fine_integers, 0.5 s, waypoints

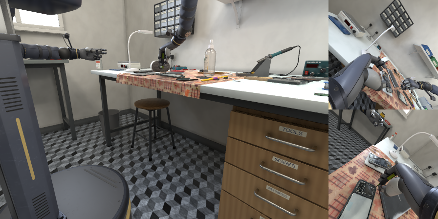R 586 -134 829, 2 18 -98, 18 97 18, 6, tips 15 35 124, 24 56 126, 6 55 125, -10 40 62, -22 40 56. L 464 244 904, 32 -95 0, -95 -32 0, 35, tips 15 -22 124, 24 -72 125, 6 -72 125, -10 -40 66, -22 -39 59. Base. Camera -274 -674 856, 81 51 -29, 53 -85 0
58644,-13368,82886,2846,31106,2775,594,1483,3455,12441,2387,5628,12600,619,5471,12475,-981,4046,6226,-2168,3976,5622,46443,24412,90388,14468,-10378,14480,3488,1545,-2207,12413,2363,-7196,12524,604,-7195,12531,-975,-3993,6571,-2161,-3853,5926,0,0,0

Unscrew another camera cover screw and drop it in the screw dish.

58168,-15739,82950,3399,31009,2763,0,1605,4790,11993,2193,4840,12298,621,4979,12293,-977,4202,5768,-2120,4058,5279,47139,23132,90446,14236,-10562,14253,3458,1557,-2207,12440,2359,-7149,12521,601,-7200,12528,-978,-3987,6569,-2138,-3901,5872,0,0,153
